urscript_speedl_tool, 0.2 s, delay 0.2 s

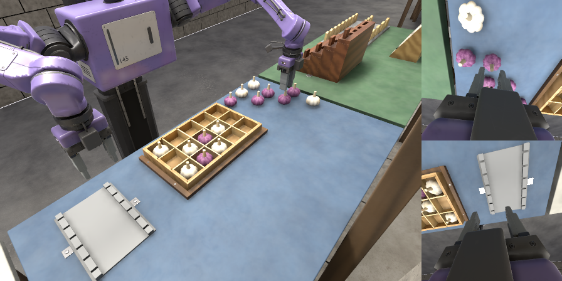R -282 409 399, 0 100 0, -69 0 -72, 60. L 274 500 885, 0 100 0, -69 0 -72, 32. Base. Camera 582, -3 66 75, 100 5 0

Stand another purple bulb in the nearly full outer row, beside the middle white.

speedl(in_tool([0.000, 0.000, 0.000, 0.00, 0.00, 0.00]), a=5) # right
rq_move(92) # right
speedl(in_tool([0.005, -0.001, 0.046, 0.00, 0.00, 0.00]), a=5) # left
rq_move(168) # left
set_base([0.000, 0.000, 0.00])
